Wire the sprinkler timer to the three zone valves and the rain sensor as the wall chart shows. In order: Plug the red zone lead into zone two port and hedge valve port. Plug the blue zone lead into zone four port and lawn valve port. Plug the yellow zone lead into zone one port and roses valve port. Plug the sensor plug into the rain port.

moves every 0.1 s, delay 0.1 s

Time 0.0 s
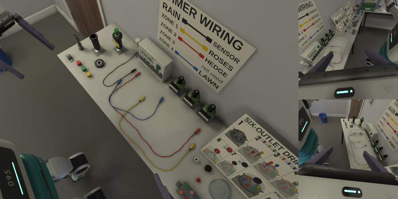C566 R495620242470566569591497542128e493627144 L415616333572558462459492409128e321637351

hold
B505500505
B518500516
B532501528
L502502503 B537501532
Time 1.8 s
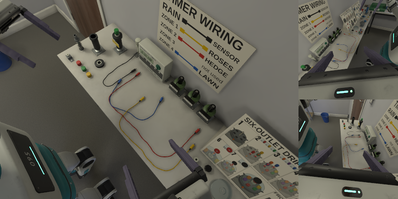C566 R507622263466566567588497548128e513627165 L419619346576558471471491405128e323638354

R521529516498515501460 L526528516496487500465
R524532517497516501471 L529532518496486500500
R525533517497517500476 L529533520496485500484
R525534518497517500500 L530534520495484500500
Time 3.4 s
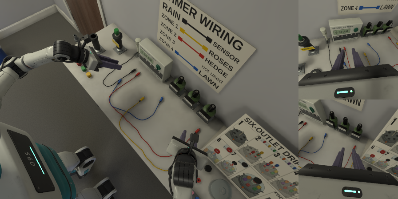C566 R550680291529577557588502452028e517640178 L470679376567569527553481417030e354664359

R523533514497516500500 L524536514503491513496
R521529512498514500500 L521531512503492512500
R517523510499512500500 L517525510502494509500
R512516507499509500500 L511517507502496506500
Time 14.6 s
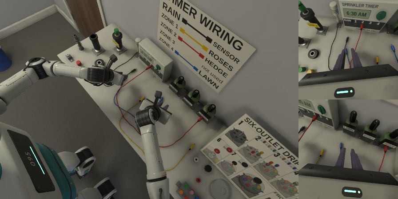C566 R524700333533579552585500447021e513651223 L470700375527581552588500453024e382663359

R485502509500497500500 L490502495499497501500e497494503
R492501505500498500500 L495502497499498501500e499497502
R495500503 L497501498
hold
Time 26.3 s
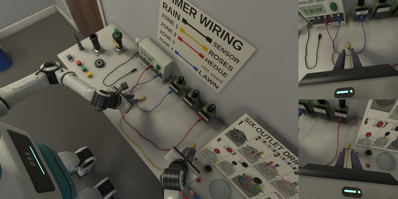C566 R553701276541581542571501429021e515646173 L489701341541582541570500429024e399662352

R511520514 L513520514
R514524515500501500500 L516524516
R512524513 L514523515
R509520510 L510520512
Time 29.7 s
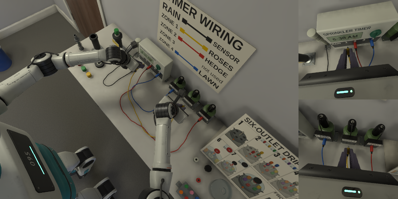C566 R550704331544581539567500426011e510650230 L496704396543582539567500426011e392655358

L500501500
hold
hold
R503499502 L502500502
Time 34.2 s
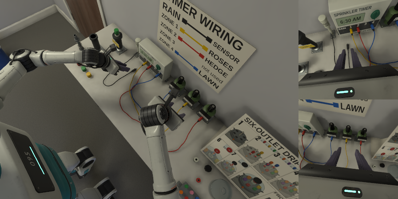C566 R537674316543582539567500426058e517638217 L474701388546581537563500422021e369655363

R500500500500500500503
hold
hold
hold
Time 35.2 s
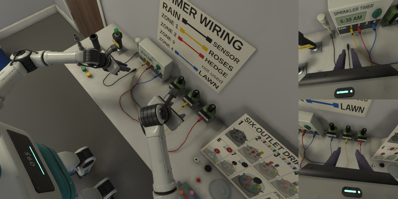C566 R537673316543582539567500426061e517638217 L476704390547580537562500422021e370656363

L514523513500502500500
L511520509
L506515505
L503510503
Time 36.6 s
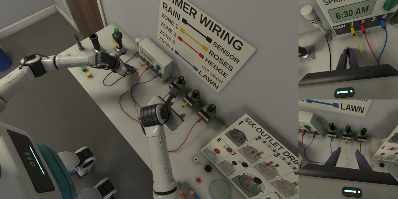C566 R537673316543582539567500426061e517638217 L483717396548581535560500420011e377661360

L500498500
L500491500
L500482501500498500500
L502474504500496500500
L504470508500495500500
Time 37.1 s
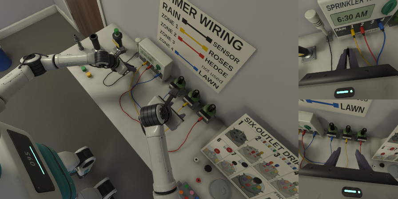C566 R537673316543582539567500426061e517638217 L483713397547581536561500420011e377660361

L508477512500495500500
L511488515500496500500
L509498513
L506503508
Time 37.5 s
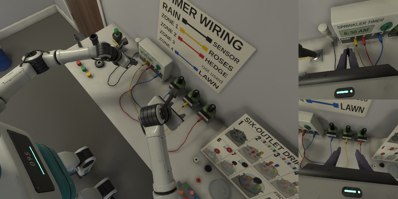C566 R537673316543582539567500426061e517638217 L486703401545581539566500425011e383656361

L503504504
L501503502
hold
hold
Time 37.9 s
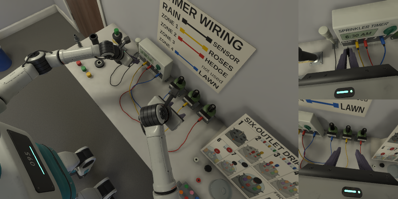C566 R537673316543582539567500426061e517638217 L488705404545580539566500425011e385656360

L500500500
hold
L501500500
L503500502500499500500
L505500504
L505499505
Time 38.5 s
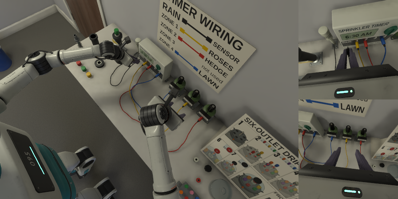C566 R537673316543582539567500426061e517638217 L489705404544580539567500425011e386656360

L504499504
L504500504
L504500504
L505499505501500499500
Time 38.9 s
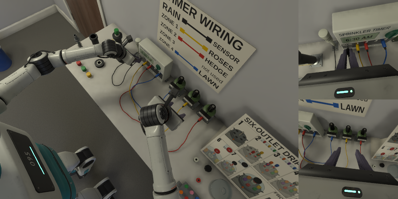C566 R537673316543582539567500426061e517638217 L491705406544581539567500426011e389655360

L507499507
L509499509502500498500
R501501500 L510499511
L509499509
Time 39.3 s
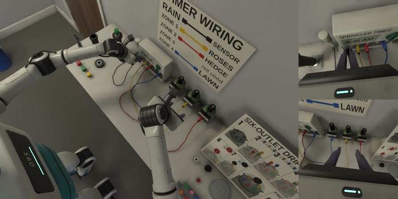C566 R537673315543581539567500426061e517638217 L492705407544581540567500426011e391655359

hold
hold
L505499505502500498500
L502499502501500499500
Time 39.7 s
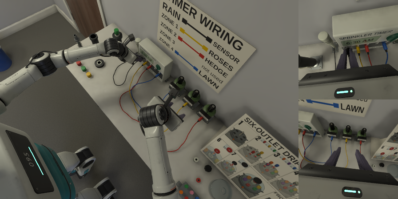C566 R536673315543581539567500426061e517638217 L492705408544581539567500426011e392654359

L500499501
L500499499500500500500
L500499499
hold
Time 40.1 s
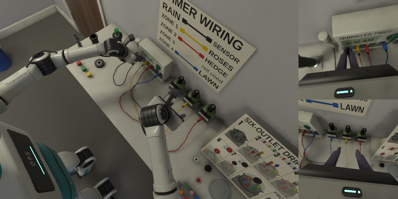C566 R537674315543582539567500426061e517638217 L492705408544581539567500426011e391655359

hold
L500499499500500500513
hold
hold
hold
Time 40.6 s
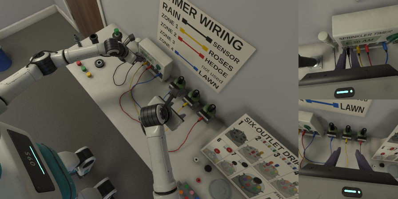C566 R537673315543582539567500426061e517638217 L493705407543581539567500426024e392654359

hold
L499501501
hold
hold
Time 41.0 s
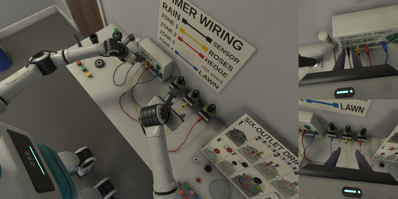C566 R537673315543582539567500426061e517638217 L492705408543581539567500426024e391654359

hold
L494492494
L488483488
L481474484e476492509
L477468482500500500507e473488510
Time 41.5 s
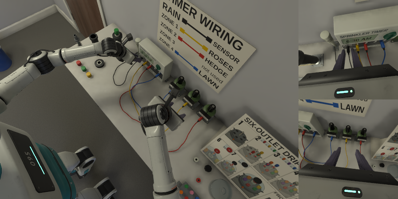C566 R537674315543582539567500426061e517638217 L490701405544581540567500426024e388654360

L474463482
L473461482499500500526
L475463484
L479469487500500501517
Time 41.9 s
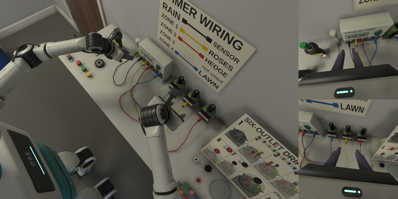C566 R537673315543582539567500426061e517638217 L478685397544580540567500426041e376648365

L485478491
L491486494
L495492497
L497496498
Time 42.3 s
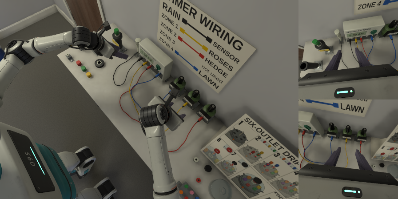C566 R537673315543582539567500426061e517638217 L471675393544581540567500426058e370645366

L499498499
L500499500499500500503
hold
hold
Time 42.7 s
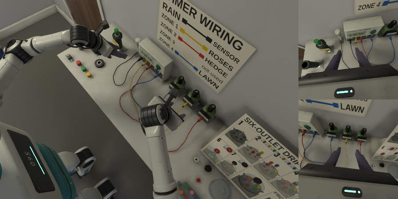C566 R537673315543582539567500426061e517638217 L470674393544581540567500426058e370644366

hold
hold
hold
hold
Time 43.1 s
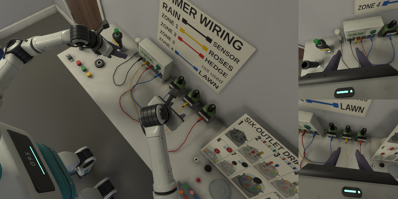C566 R537673315543582539567500426061e517638217 L470674393544581539567500426061e370644366

hold
hold
hold
hold
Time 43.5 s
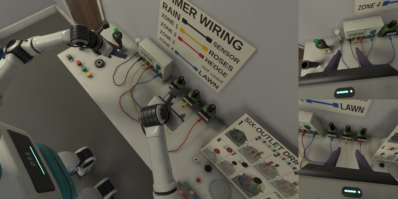C566 R537673315543582539567500426061e517638217 L470674393544581539567500426061e370644366

done
